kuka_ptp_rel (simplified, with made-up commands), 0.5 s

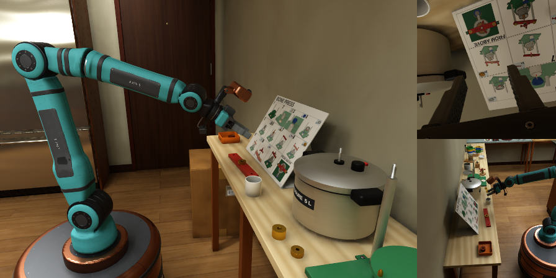R joints -41 -14 123 14 16 -16, 517 419 191, 58 59 -56, -72 70 0, 52. Camera 1087 -311 464, -69 66 -31, 69 72 -1

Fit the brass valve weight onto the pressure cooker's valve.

PTP_REL {A1 12.59, A2 2.97, A3 -2.48, A4 18.99, A5 3.33, A6 -22.53}
GRIP(55.2)
